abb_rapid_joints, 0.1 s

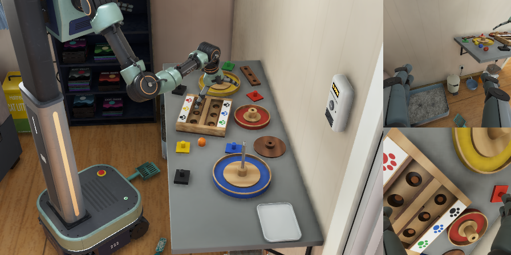R joints -1 37 100 35 -85 10, 464 -421 64, 21 -2 -98, 97 -7 22, 126, tips 0 -102 125, 12 99 131, -12 100 130. L joints -8 44 85 119 -52 -4, 516 335 138, 61 -72 -34, -78 -62 -8, 126, tips 0 75 145, 12 -74 147, -12 -74 147. Torso joints 824. Base. Camera -654 -1602 1213, 50 60 -63, 77 -64 0
T_ROB_R: MoveAbsJ [-1.0,37.5,100.2,35.5,-84.8,10.3], vmax, fine, tool0;
T_ROB_R: g_MoveTo 126.1;
T_ROB_R: Set_thumb [0.0,-102.1,125.4];
T_ROB_R: Set_index [11.5,99.1,130.7];
T_ROB_R: Set_middle [-11.5,99.9,130.2];
T_ROB_L: MoveAbsJ [-7.6,44.3,84.6,118.7,-52.1,-4.2], vmax, fine, tool0;
T_ROB_L: g_MoveTo 126.1;
T_ROB_L: Set_thumb [0.0,75.1,145.4];
T_ROB_L: Set_index [11.5,-74.1,146.5];
T_ROB_L: Set_middle [-11.5,-74.1,146.5];
Set_torso [823.6];
Set_base [0.0,0.0,0.0];

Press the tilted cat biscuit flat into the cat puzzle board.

T_ROB_R: MoveAbsJ [-1.0,37.6,100.3,35.7,-84.8,10.4], vmax, fine, tool0;
T_ROB_R: Set_index [11.5,102.0,128.1];
T_ROB_R: Set_middle [-11.5,101.9,128.3];
